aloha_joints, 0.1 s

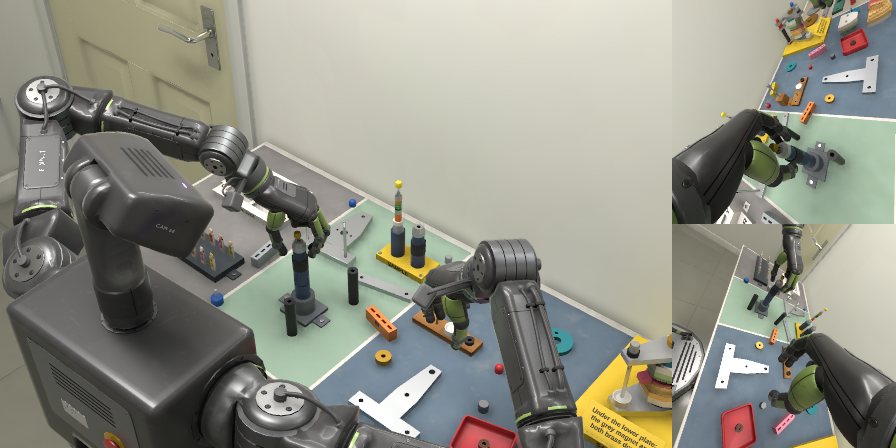R joints 79 74 -55 120 109 -76 -14, 377 -232 1003, 0 0 -100, 46 89 0, 46, tips 15 17 124, 24 77 125, 7 77 126, -10 40 66, -21 39 60. L joints 118 50 -113 122 90 -45 25, 426 99 949, 0 -1 -100, -65 76 0, 34, tips 15 -22 124, 24 -71 125, 6 -71 125, -10 -40 66, -21 -39 59. Torso joints 336. Base. Camera -405 -712 1926, 59 51 -62, 63 -77 -3
[2.060, 0.867, -1.973, 2.123, 1.571, -0.784, 0.430, 0.35, 0.015, -0.022, 0.124, 0.024, -0.071, 0.125, 0.006, -0.071, 0.125, -0.010, -0.040, 0.066, -0.021, -0.039, 0.059, 1.377, 1.283, -0.964, 2.103, 1.902, -1.332, -0.245, 0.48, 0.015, 0.017, 0.124, 0.024, 0.077, 0.125, 0.007, 0.077, 0.126, -0.010, 0.040, 0.066, -0.021, 0.039, 0.060, 0.336, 0.000, 0.000, 0.000]

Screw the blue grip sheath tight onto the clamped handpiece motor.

[2.135, 0.797, -2.031, 2.206, 1.311, -0.890, 1.009, 0.35, 0.015, -0.023, 0.124, 0.024, -0.071, 0.125, 0.006, -0.072, 0.125, -0.010, -0.040, 0.066, -0.021, -0.039, 0.060, 1.378, 1.283, -0.963, 2.103, 1.903, -1.333, -0.245, 0.47, 0.015, 0.017, 0.124, 0.024, 0.077, 0.125, 0.007, 0.077, 0.125, -0.010, 0.040, 0.066, -0.021, 0.039, 0.060, 0.336, 0.000, 0.000, 0.000]
